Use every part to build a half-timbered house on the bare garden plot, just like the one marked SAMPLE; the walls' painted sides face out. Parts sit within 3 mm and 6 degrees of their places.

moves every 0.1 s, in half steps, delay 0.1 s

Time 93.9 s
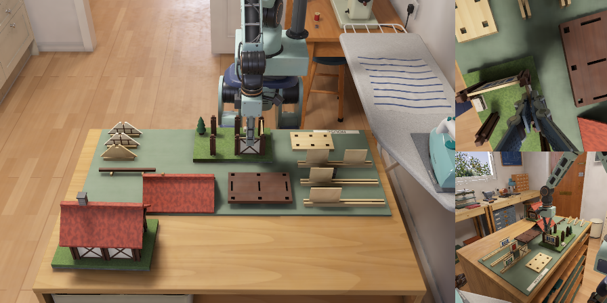C541 R518743545500600499499499400003e517608604

hold
hold
hold
hold
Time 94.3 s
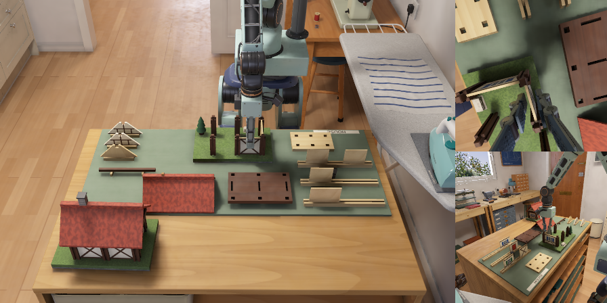C541 R518744545500600499499499400020e517608604

hold
R500482500
R500462500
R502440500
R510426496
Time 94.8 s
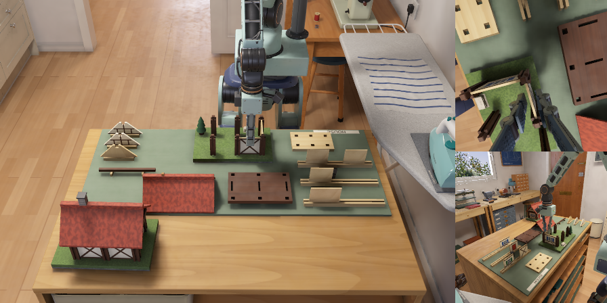C541 R518738545500600499499499400020e519605609

R536426478
R562440462
R586478448
R600516442
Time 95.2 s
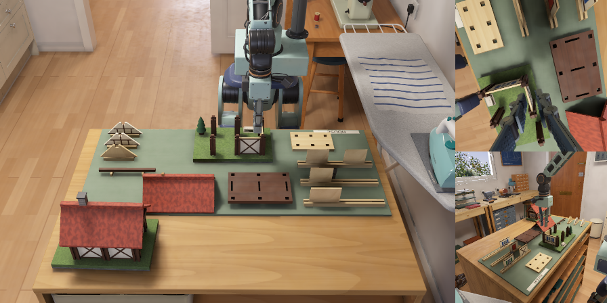C541 R528724539500600498499498400020e524604610

R604534438500502498500
R602534438498502498500
R604532440
R602532440
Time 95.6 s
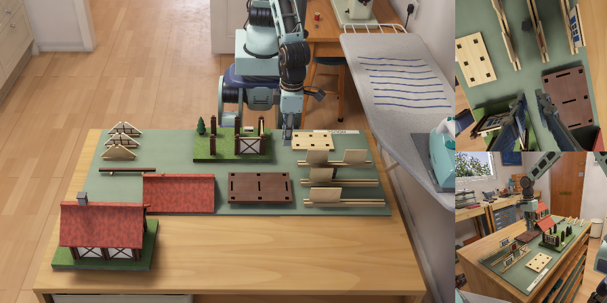C541 R551730526501600499498499400020e531613595

R594530444
R580528454
R552526470
R526526484496500498500
